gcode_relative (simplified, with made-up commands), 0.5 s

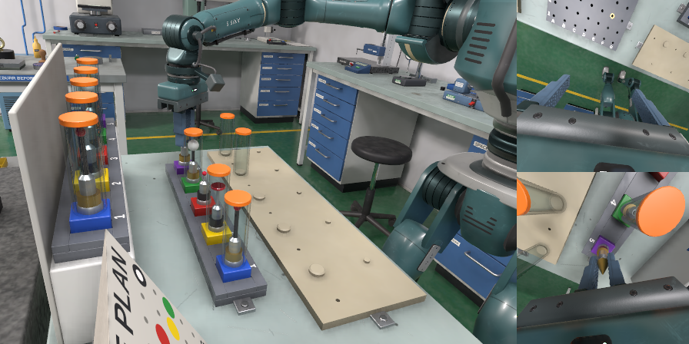R 543 -381 943, -1 0 -100, 81 59 0, 17. L 370 251 1159, 0 0 -100, 0 -100 0, 110. Base. Camera 794 304 1213, -49 -76 -42, -86 51 8

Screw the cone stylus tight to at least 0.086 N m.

T1 G91 G1 X0.0 Y0.0 Z0.0 A-0.5 B0.1 C-59.0 S14.0
